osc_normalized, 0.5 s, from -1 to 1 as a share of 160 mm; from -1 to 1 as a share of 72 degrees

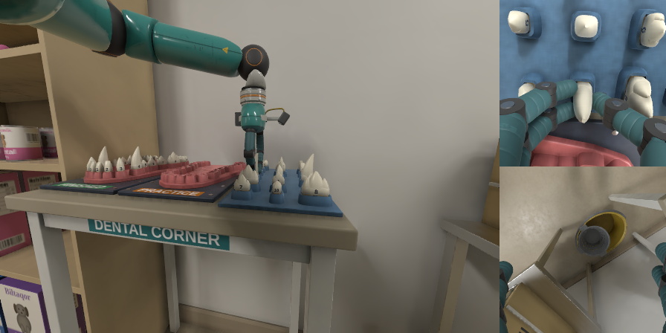R 433 -72 196, 0 0 -100, 0 100 0, 126, tips 0 -75 146, 12 74 147, -12 74 147. L 444 348 25, 1 0 -100, -83 -56 -1, 11, tips 0 16 145, 12 -13 147, -12 -13 146. Base. Head 46 8. Camera 159 66 88, 69 71 -14, 72 -70 0

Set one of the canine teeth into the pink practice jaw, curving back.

[0.000, 0.000, 0.000, 0.000, 0.000, 0.000, -1.00, 0.000, 0.000, 0.000, 0.000, 0.000, 0.000, 0.000, 0.000, 0.000, -0.014, 0.023, 0.195, 0.000, 0.001, 0.028, 1.00, 0.000, 0.001, -0.006, 0.000, 0.000, 0.000, 0.000, 0.000, 0.000, 0.000, 0.000, 0.000, 0.000, 0.000]
